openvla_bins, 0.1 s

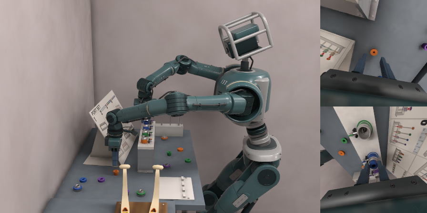R -72 70 1771, 0 82 58, -100 -1 1, 23. L -199 242 1560, -3 95 31, 0 31 -95, 39. Base. Camera 1525, 2 -96 -29

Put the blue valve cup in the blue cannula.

128 132 129 128 128 128 32 128 128 128 128 128 128 90 128 128 128
